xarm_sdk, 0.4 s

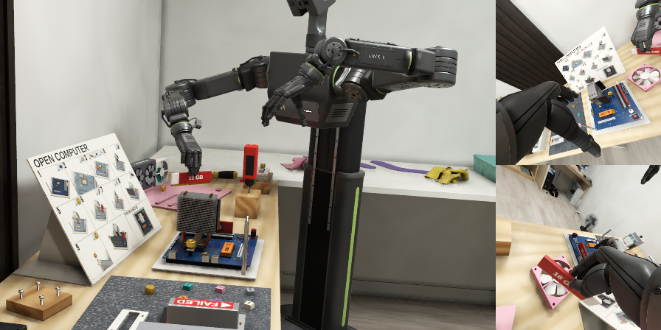R 491 -65 151, 0 -1 -100, 15 99 -1, 0, tips 13 33 104, 20 45 106, 6 45 105, -9 34 48, -17 32 45. L 494 295 351, 0 0 -100, -87 50 0, 81, tips 13 10 103, 18 -89 104, 3 -90 105, -11 -90 102, -24 -88 86. Base. Camera 1488 1208 513, -68 -71 -20, -73 68 6
right.set_servo_cartesian([490.7, -65.3, 151.4, -179.4, 0.1, 171.2])
right.set_gripper_position(1)
right.move_thumb(13.4, 32.7, 103.8)
right.move_index(20.3, 45.3, 105.6)
right.move_middle(5.6, 45.4, 105.0)
right.move_ring(-8.5, 34.3, 48.3)
right.move_little(-17.3, 32.1, 45.4)
left.set_servo_cartesian([493.8, 294.7, 350.8, -179.8, 0.0, -120.0])
left.set_gripper_position(850)
left.move_thumb(12.7, 10.4, 103.3)
left.move_index(17.7, -89.1, 104.2)
left.move_middle(3.3, -89.6, 105.2)
left.move_ring(-10.5, -90.1, 102.1)
left.move_little(-23.7, -87.9, 85.7)
base.move(0.0, 0.0, 0.0)

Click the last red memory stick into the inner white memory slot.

right.set_servo_cartesian([545.3, 48.2, 171.3, -180.0, 0.4, 149.1])
right.set_gripper_position(0)
right.move_thumb(21.9, 76.6, 68.8)
right.move_index(12.8, 19.1, 89.5)
right.move_middle(2.7, 22.2, 88.8)
right.move_ring(-8.8, 34.5, 47.8)
right.move_little(-16.6, 32.1, 45.8)
left.set_servo_cartesian([493.8, 295.0, 350.7, -179.8, 0.0, -120.0])
base.move(0.0, 0.3, 0.0)
